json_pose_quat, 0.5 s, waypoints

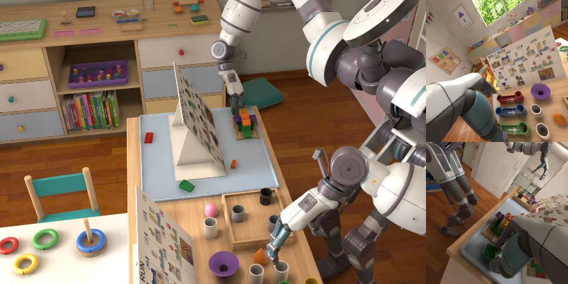R 272 -562 35, 0 -1 -100, 28 96 -1, 12, tips 21 35 153, 23 81 155, 9 54 86. L 661 299 273, 0 0 -100, -100 0 0, 119, tips 22 14 152, 30 -130 154, 6 -130 154. Camera 1243 889 1255, -39 -67 -63, -85 52 -2
{"right": {"position": [0.272, -0.562, 0.035], "rotation": [0.001, 0.143, 0.990, -0.003], "gripper": 0.012, "thumb": [0.021, 0.035, 0.153], "index": [0.023, 0.081, 0.155], "middle": [0.009, 0.054, 0.086]}, "left": {"position": [0.661, 0.299, 0.273], "rotation": [0.001, -0.706, 0.708, -0.001], "gripper": 0.119, "thumb": [0.022, 0.014, 0.152], "index": [0.030, -0.130, 0.154], "middle": [0.006, -0.130, 0.154]}}

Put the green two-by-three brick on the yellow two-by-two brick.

{"right": {"position": [0.272, -0.561, 0.047], "rotation": [0.002, 0.105, 0.995, -0.002], "gripper": 0.000, "thumb": [0.023, 0.053, 0.148], "index": [0.026, 0.063, 0.149], "middle": [0.009, 0.054, 0.079]}}
